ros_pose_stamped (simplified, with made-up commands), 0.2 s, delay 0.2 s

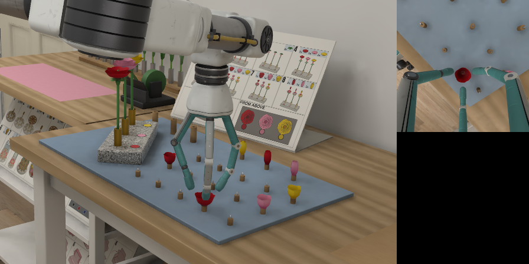R 439 -432 57, 0 0 -100, 35 -93 0, 46, tips 0 -29 199, 25 15 200, -25 15 200. Base. Camera -320 -1257 515, 64 71 -30, 76 -65 5
pose: {position: {x: 0.4388, y: -0.4323, z: 0.0572}, orientation: {x: -0.984, y: -0.180, z: 0.001, w: 0.001}}
gripper: {position: 0.0458}
thumb: {thumb_x: 0.0000, thumb_y: -0.0293, thumb_z: 0.1994}
index: {index_x: 0.0253, index_y: 0.0147, index_z: 0.1996}
middle: {middle_x: -0.0253, middle_y: 0.0148, middle_z: 0.1997}
base: {forward: 0.0000, left: 0.0000, turn_left: 0.000}

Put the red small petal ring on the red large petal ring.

pose: {position: {x: 0.4390, y: -0.4316, z: 0.0405}, orientation: {x: -0.984, y: -0.181, z: 0.000, w: 0.000}}
gripper: {position: 0.0460}
thumb: {thumb_x: 0.0000, thumb_y: -0.0288, thumb_z: 0.1993}
index: {index_x: 0.0252, index_y: 0.0144, index_z: 0.1996}
middle: {middle_x: -0.0253, middle_y: 0.0149, middle_z: 0.1997}
base: {forward: 0.0001, left: -0.0002, turn_left: 0.000}
